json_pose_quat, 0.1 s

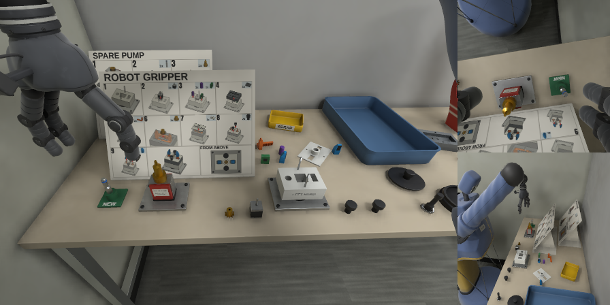R 462 194 232, -1 0 -100, 30 95 0, 119, tips 0 -74 177, 15 68 178, -15 68 178. Camera 140 -11 461, 77 -8 -64, -11 -99 0
{"arm": {"position": [0.462, 0.194, 0.232], "rotation": [0.003, -0.151, -0.989, 0.001], "gripper": 0.119, "thumb": [0.000, -0.074, 0.177], "index": [0.015, 0.068, 0.178], "middle": [-0.015, 0.068, 0.178]}}

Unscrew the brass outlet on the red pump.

{"arm": {"position": [0.490, 0.164, 0.225], "rotation": [-0.001, -0.228, -0.974, 0.000], "gripper": 0.103, "thumb": [0.000, -0.067, 0.177], "index": [0.015, 0.056, 0.178], "middle": [-0.015, 0.056, 0.178]}}
